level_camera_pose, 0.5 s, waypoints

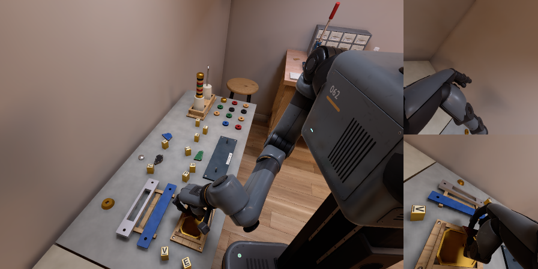R -10 607 329, 0 100 1, -79 -1 61, 8, tips 17 28 108, 25 62 109, 6 44 69, -13 41 62. L -112 230 22, -41 16 90, 88 -19 44, 96, tips 17 13 122, 29 -106 123, 6 -107 125, -18 -107 121. Base. Camera 1519, 3 65 76, 100 -5 0
R497652332500600501421499561008t500500500i500500500m500500500r500500500 L472558255459516590588481544096t500500500i500500500m500500500r500500500 B500500500

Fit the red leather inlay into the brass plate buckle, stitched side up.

R497653331500600501421499561006t501501499i500497499 L472557256
